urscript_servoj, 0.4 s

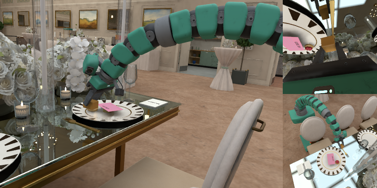R joints -31 23 10 10 -15 13 12, 854 221 98, 57 7 -82, -11 99 1, 36. Torso joints 239. Camera 241 805 334, 53 -82 -23, -83 -56 7
servoj([-0.5376, 0.3967, 0.1770, 0.1674, -0.2560, 0.2204, 0.2133])
rq_move(171)
set_torso([0.239])

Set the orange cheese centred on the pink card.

servoj([-0.4575, 0.4070, 0.2187, 0.1446, -0.1402, 0.2355, -0.0214])
rq_move(180)
